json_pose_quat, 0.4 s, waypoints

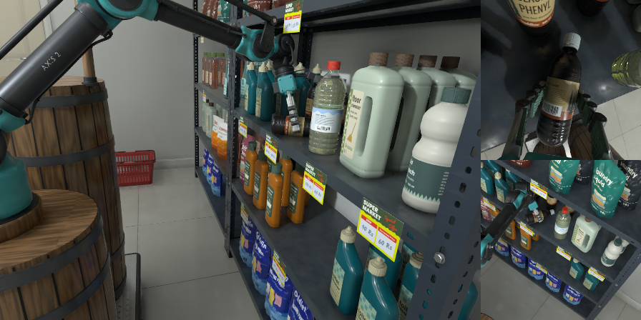R 51 790 909, 24 22 -95, 86 -49 11, 60. Camera 937 312 1130, -90 29 -34, 29 95 4
{"arm": {"position": [0.051, 0.790, 0.909], "rotation": [0.032, -0.848, -0.504, -0.160], "gripper": 0.060}}

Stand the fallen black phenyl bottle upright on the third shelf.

{"arm": {"position": [0.048, 0.791, 0.917], "rotation": [0.055, -0.842, -0.504, -0.183], "gripper": 0.049}}
